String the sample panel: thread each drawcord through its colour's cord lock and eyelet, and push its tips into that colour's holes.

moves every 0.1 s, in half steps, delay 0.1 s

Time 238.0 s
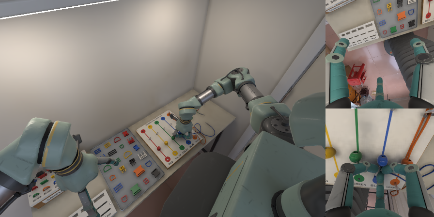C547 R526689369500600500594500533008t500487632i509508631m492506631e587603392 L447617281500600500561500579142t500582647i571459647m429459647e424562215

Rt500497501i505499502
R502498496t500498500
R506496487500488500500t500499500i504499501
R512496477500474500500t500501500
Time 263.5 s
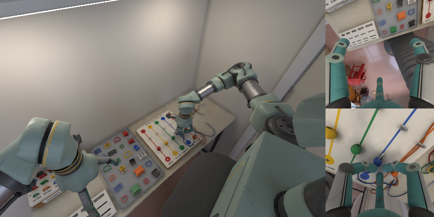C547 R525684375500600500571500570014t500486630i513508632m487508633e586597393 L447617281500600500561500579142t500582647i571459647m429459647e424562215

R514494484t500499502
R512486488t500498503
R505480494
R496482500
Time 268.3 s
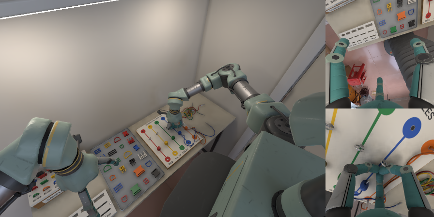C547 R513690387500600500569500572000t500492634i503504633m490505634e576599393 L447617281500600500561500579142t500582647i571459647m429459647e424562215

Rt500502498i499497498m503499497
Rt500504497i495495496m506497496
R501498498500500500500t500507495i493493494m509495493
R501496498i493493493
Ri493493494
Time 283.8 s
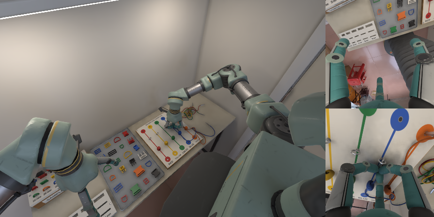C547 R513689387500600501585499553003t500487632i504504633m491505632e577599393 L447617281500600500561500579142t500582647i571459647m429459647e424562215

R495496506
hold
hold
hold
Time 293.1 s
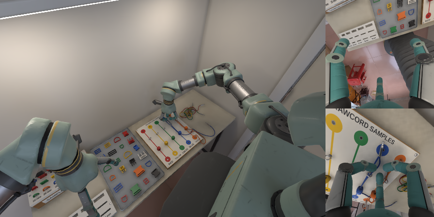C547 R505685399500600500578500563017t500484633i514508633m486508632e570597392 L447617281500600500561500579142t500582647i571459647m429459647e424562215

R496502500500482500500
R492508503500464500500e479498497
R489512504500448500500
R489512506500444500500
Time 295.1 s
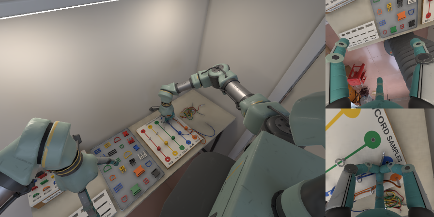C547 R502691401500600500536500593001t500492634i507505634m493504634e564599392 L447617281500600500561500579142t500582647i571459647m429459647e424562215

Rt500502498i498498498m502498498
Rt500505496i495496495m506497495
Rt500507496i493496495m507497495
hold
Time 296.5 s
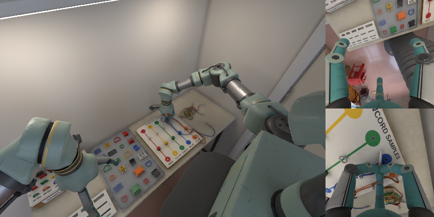C547 R502687401500600500536500593000t500492634i506504634m494504634e565596392 L447617281500600500561500579142t500582647i571459647m429459647e424562215

R489460506499508508500
R485470509499512513500
R490482508
Ri494496495
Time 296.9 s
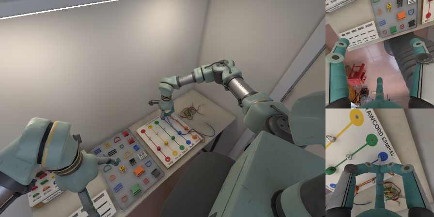C547 R500680403495600500540502592000t500492634i506504634m494504634e567593393 L447617281500600500561500579142t500582647i571459647m429459647e424562215

hold
Rm505496496
Rt500506496
hold
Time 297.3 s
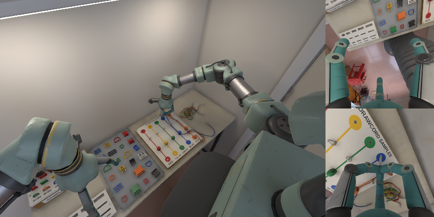C547 R499679403493600499542503591000t500492634i506504634m494504634e568593393 L447617281500600500561500579142t500582647i571459647m429459647e424562215

hold
Rm506496496
hold
hold
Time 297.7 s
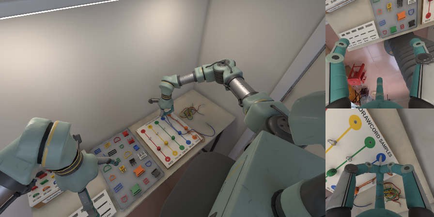C547 R499679403493600499542503591000t500492634i506505634m494504634e568593393 L447617281500600500561500579142t500582647i571459647m429459647e424562215

R505502498m506496495
R511508500
R516512503
R514512502
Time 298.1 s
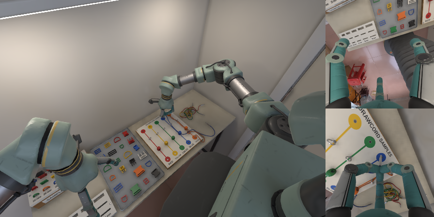C547 R500680404493600499542503591000t500492634i506505634m494504634e568594393 L447617281500600500561500579142t500582647i571459647m429459647e424562215

R511506500
hold
hold
hold
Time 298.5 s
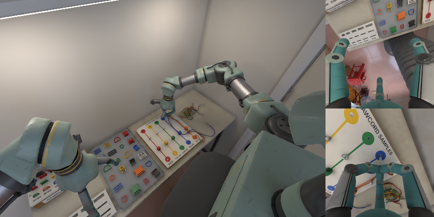C547 R502682404493600499542503591000t500492634i506505634m494504634e570595393 L447617281500600500561500579142t500582647i571459647m429459647e424562215

hold
hold
hold
hold
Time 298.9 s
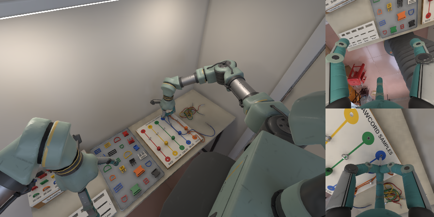C547 R502682404493600499542503591000t500492634i506505634m494504634e570595393 L447617281500600500561500579142t500582647i571459647m429459647e424562215

hold
R500498500
R500500500
R500502500
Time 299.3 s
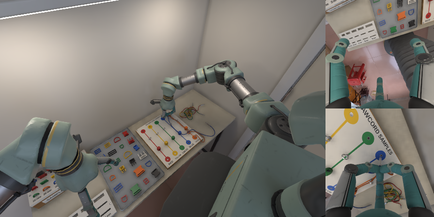C547 R502682404493600500542503591000t500492634i506505634m494504634e570595393 L447617281500600500561500579142t500582647i571459647m429459647e424562215

R501502498
R503502497
R503502497
R499502497501500498500
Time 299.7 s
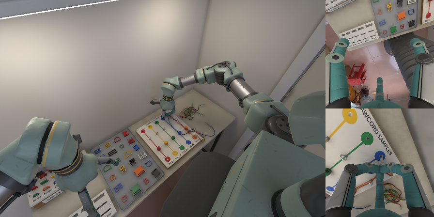C547 R502683405493600499542503591000t500492634i506505634m494504634e570595393 L447617281500600500561500579142t500582647i571459647m429459647e424562215

R492498499500500496500
R487496499501500494500
R485494500501500494500
R486494498501500492500
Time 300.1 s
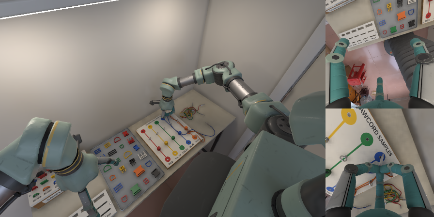C547 R501683405495600499542503591000t500492634i506505634m494504634e567595392 L447617281500600500561500579142t500582647i571459647m429459647e424562215

R487494499
R492496499500500496500
R496496498501500498500
hold
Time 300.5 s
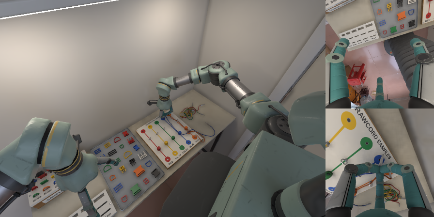C547 R498683405499600500542501591000t500492634i506505634m494504634e562595392 L447617281500600500561500579142t500582647i571459647m429459647e424562215

hold
hold
R504488495
R508480493
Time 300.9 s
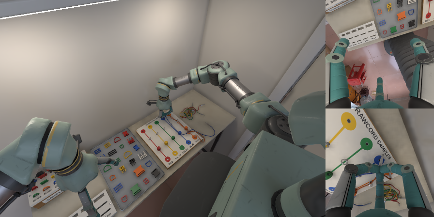C547 R498683405500600500542500591000t500492634i506505634m494504634e562595392 L447617281500600500561500579142t500582647i571459647m429459647e424562215

R514478489
R515484485
R513492486
hold
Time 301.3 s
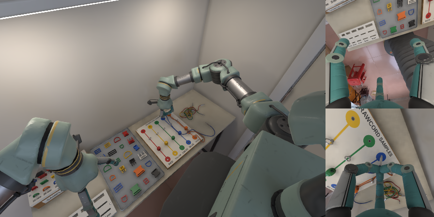C547 R500680403500600500542500591000t500492634i506505634m494504634e564593392 L447617281500600500561500579142t500582647i571459647m429459647e424562215

hold
hold
R501496498
hold
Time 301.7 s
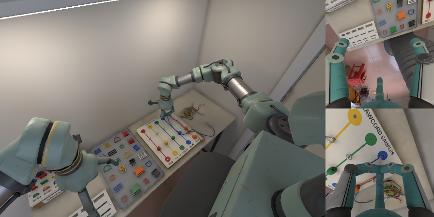C547 R500680402500600500542500591000t500492634i506505634m494504634e565593392 L447617281500600500561500579142t500582647i571459647m429459647e424562215

hold
hold
hold
R500504504
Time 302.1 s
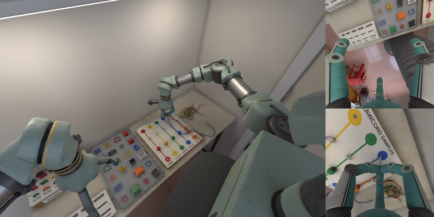C547 R501680403500600500542500591000t500492634i506505634m494504634e565593392 L447617281500600500561500579142t500582647i571459647m429459647e424562215

R500510511
R500508511
R500502504
hold
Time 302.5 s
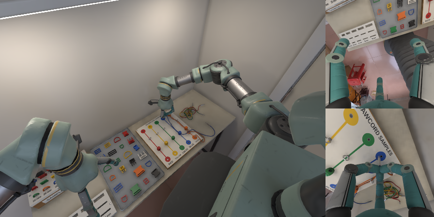C547 R500681404500600500542500591000t500492634i506505634m494504634e564594392 L447617281500600500561500579142t500582647i571459647m429459647e424562215

hold
hold
hold
hold
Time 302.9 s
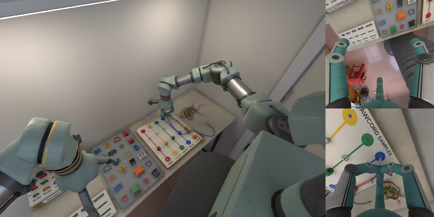C547 R500681404500600500542500591000t500492634i506505634m494504634e564594392 L447617281500600500561500579142t500582647i571459647m429459647e424562215

hold
hold
R503498497
R505498498
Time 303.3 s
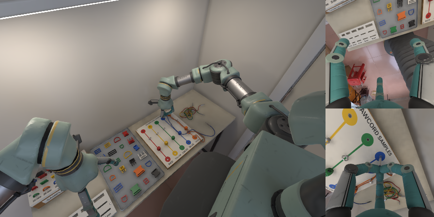C547 R500681404500600500542500591000t500492634i506505634m494504634e564594392 L447617281500600500561500579142t500582647i571459647m429459647e424562215

R505500498
R503500499
R503502499
R501502498
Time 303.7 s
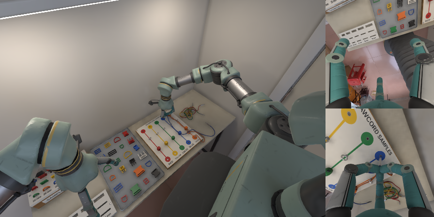C547 R501682404500600500542500591000t500492634i506505634m494504634e565594392 L447617281500600500561500579142t500582647i571459647m429459647e424562215

hold
R502500496
hold
R501500498
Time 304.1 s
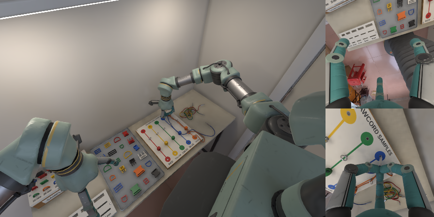C547 R501682404500600500542500591000t500492634i506505634m494504634e565594392 L447617281500600500561500579142t500582647i571459647m429459647e424562215

hold
hold
hold
R501498498
R501494498
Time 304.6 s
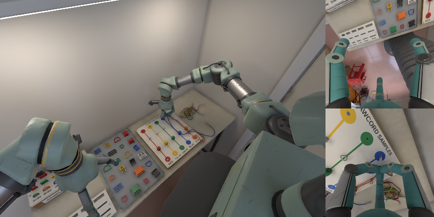C547 R501682404499600500542500591000t500492634i506505634m494504633e565594392 L447617281500600500561500579142t500582647i571459647m429459647e424562215

R499492497
R497492497
R497492497
hold
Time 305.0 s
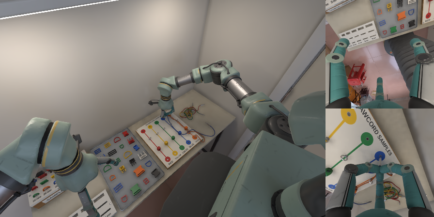C547 R501682404500600500542500591000t500492634i506505634m494504633e565594392 L447617281500600500561500579142t500582647i571459647m429459647e424562215

hold
hold
hold
hold
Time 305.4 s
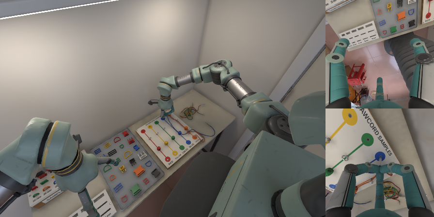C547 R500681404500600500542500591000t500492634i506505634m494504633e565594392 L447617281500600500561500579142t500582647i571459647m429459647e424562215

hold
R503498499
R503500497
hold
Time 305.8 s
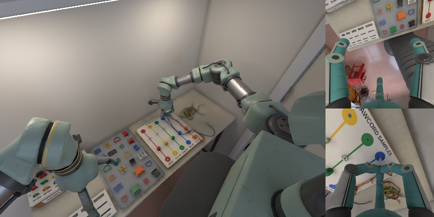C547 R500681404500600500542500591000t500492634i506505634m494504633e565594392 L447617281500600500561500579142t500582647i571459647m429459647e424562215

hold
hold
hold
hold
